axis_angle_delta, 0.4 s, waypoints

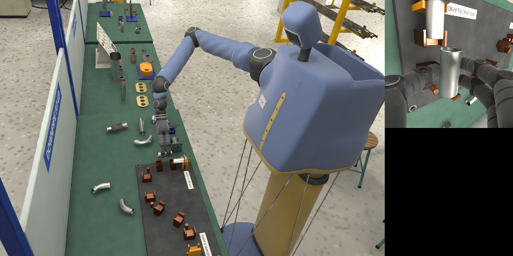R 534 -264 117, 2 60 -80, 6 79 61, 26, tips 0 -24 176, 15 24 177, -15 25 177. Base. Camera 838 942 1240, -28 -75 -60, -95 29 8

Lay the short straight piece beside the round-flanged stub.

position: -0.3 0.5 -0.8; rotation: 0.99 0.16 0.00 0.3; gripper: 1.1; thumb: 0.0 1.8 -0.7; index: 0.0 -1.5 -0.5; middle: 0.0 -1.5 -0.5
base: 0.0 0.0 0.0
